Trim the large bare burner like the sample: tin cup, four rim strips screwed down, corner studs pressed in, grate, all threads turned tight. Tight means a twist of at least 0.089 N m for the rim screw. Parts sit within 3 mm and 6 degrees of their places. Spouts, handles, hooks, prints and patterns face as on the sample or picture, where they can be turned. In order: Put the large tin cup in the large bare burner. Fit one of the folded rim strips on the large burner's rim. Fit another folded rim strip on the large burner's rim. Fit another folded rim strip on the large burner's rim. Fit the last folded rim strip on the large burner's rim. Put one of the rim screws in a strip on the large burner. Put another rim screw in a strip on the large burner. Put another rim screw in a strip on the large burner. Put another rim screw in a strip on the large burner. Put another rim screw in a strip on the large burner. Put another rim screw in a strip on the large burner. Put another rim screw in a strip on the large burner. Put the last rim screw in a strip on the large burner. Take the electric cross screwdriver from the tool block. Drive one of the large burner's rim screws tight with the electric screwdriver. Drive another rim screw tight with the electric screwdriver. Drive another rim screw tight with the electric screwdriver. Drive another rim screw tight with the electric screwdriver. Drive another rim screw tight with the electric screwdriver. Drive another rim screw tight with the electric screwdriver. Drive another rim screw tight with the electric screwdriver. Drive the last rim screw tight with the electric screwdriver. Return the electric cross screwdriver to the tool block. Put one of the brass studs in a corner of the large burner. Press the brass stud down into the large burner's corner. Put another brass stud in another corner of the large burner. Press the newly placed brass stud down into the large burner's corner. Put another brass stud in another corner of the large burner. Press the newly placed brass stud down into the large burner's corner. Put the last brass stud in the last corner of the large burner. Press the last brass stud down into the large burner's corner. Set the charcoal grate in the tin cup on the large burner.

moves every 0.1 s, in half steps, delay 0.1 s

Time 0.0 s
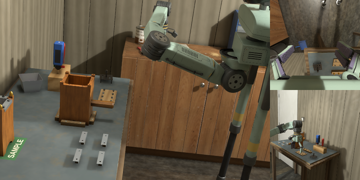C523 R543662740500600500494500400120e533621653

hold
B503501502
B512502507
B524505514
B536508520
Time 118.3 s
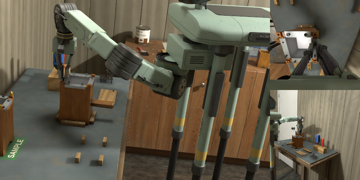C523 R445652628500600500400500504007e502609561

hold
hold
R500502502500500500512
hold
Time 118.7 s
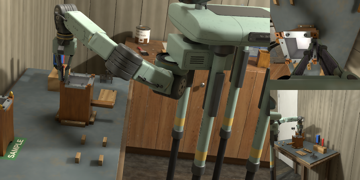C523 R445653627500600500400500504008e502609561

hold
R500502500
hold
hold
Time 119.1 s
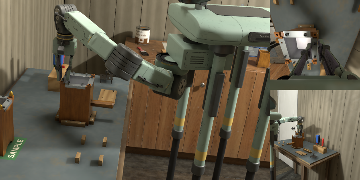C523 R445653628500600500400500504020e502610561

R500498500
R500486500
R502474502
R507468511500506500500
R515468524500512500500
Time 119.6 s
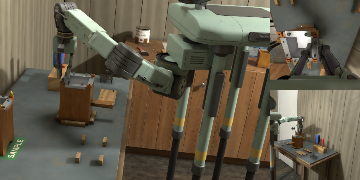C523 R445649628500600500400500504020e503608562

R530484545500524500500
R542500561500534500500
R547508571500536500500
R547510571500536500500e469506522
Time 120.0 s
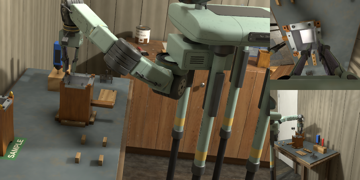C523 R452647638500600500403500523020e499606565

R547510571502538500500
R547512571502538500500
R547514569500536500500
R547520569500536498500e450520539
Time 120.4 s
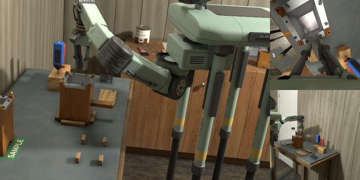C523 R462649654499600500413499549020e492607572

R542526563500536498500e439542540
R535532556502536500500e448538537
R535540554502536500500e458526538
R539546555500536500500e461520541
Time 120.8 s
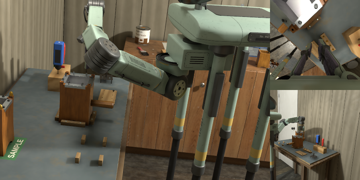C523 R471655667500600500429500571020e481613580

R537550556500536500500
R537550556502536500500
R537548556502536500500
R538550558500538500500
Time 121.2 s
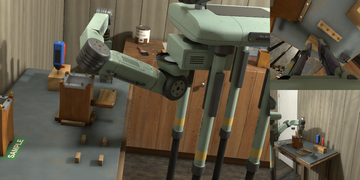C523 R479666679500600500451500587020e473617591

R537550556500538500500
R537550556502536500500
R537548556502536500500
R539548555500536500500e473528570
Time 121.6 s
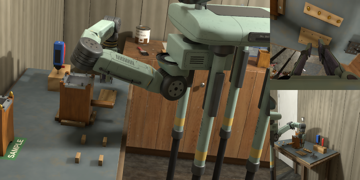C523 R487677691500600500477500597020e466621605

R537546554500536500500
R530542549502534500500
R520534532502522500500
R512526515
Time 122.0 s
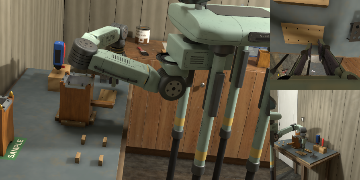C523 R494686702500600500502500600020e462626618

R504514503
R500506502
hold
hold
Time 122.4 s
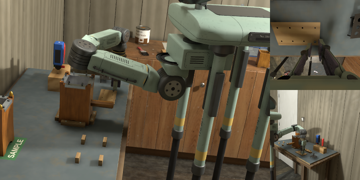C523 R495689703500600500503500600020e462627619

hold
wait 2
R500508498
R500518498
R500522500
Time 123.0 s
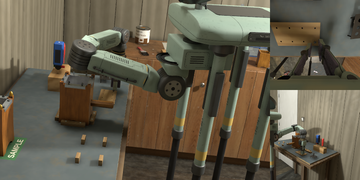C523 R495691703500600500503500600020e462628619

R500518502
R500512500
hold
hold
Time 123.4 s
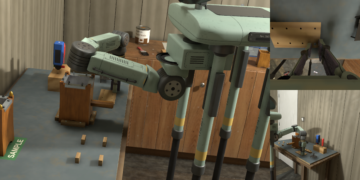C523 R495694703500600500503500600020e462629619

R500500500500500500480
hold
hold
hold
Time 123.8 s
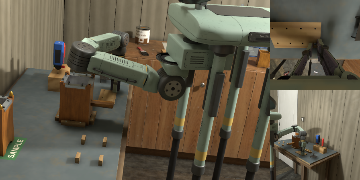C523 R495694703500600500503500600008e462629619

hold
hold
hold
hold
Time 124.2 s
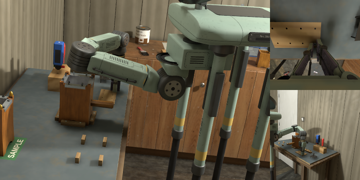C523 R495694703500600500503500600008e462629619

hold
hold
R500486500
R500472500
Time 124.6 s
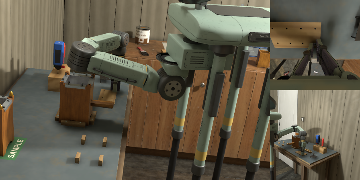C523 R495693703500600500503500600007e462628619

R497456494500496500500
R496448484500490500500
R490448467500480500500
R486450451500470500500
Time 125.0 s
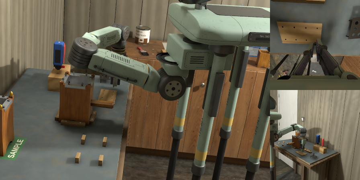C523 R494682699499600501495499600007e464623614

R483452444500464498500e520480435
R483452444498464498500e522482437
R483452444498462498500e526478438
R482452442498462500500e530476438
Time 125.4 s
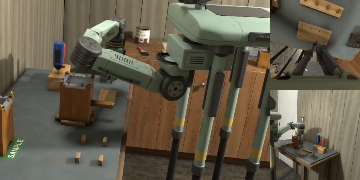C523 R490672687500600501468499595007e469618599

R483452444498464500500
R483452444498464500500
R481452444500462500500
R481452444500462500500
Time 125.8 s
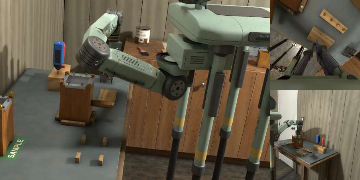C523 R486661675499600501444499583007e477614586

R481450442498462498500
R482452442498462498500
R483460446498464500500e541490455
R483466448500464500500e539494459
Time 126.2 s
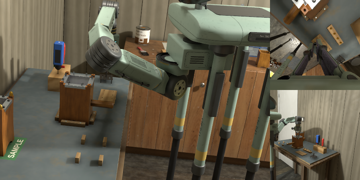C523 R483651663500600500423500564007e487610574

R482472442500464500500e545498454
R479480432500466500500e550502449
R477488428498466500500e550508449
R477496426498464500500e550510451
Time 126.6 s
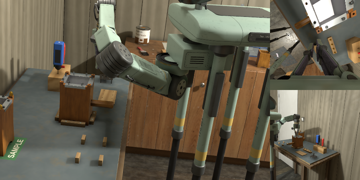C523 R478646649500600501409500542007e497611564

R476500424498462500500
R477500426500462500500
R477500428500462500500
R480502434498466500500e559496470
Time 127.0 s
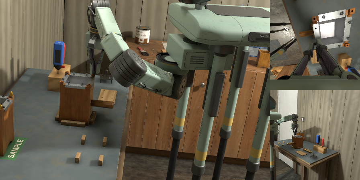C523 R473646633500600501401500514007e509613554

R487508457498478500500e546486484
R493512477e533486492
R497510492500498500500e516492496
hold
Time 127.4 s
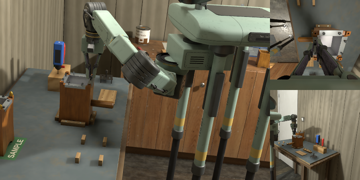C523 R472648626500600500400500504007e517611552

hold
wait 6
R500506500
R500512500
R500514500
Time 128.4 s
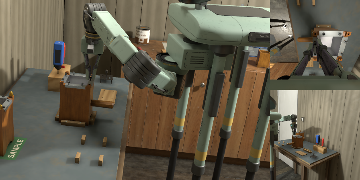C523 R472649626500600500400500504007e517612551

R500512500
R500508500
R500508500
R500508500
